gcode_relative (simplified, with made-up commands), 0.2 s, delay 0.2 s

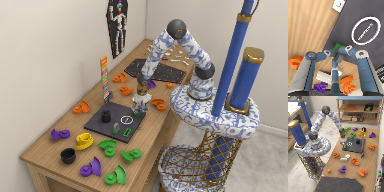R 383 180 55, 10 -8 -99, 99 -3 10, 22, tips 0 -13 143, 20 7 145, -21 8 145. Base. Camera -29 1229 999, 28 -75 -59, -92 -38 5

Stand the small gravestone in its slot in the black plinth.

G91 G1 X0.0 Y0.0 Z0.0 A0.0 B0.0 C0.0 S54.5
M100 (thumb) 0.0 -2.8 0.5
M100 (index) 4.8 3.6 0.0
M100 (middle) -4.3 3.8 0.1
